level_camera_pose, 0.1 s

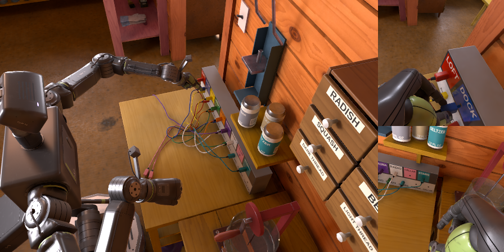R -54 870 440, -2 93 37, 100 0 5, 12, tips 15 28 125, 15 65 125, 6 44 74, -10 41 66, -22 39 59. L 62 1021 1050, 73 67 -13, 15 -34 -93, 2, tips 16 -34 125, 16 -57 126, 7 -45 63, -10 -44 56, -22 -42 51. Base. Camera 1125, 1 78 62, 100 -1 0
R486718360498593537600500505012t500500500i500500500m500500500r500500500l500500500 L515755512573567487515466407002t500500500i500500500m500500500r500500500l500500500 B500500500

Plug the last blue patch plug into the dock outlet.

Rt500499500i499501500 L515755512573568491521466408000t503468486i506531484r500501500
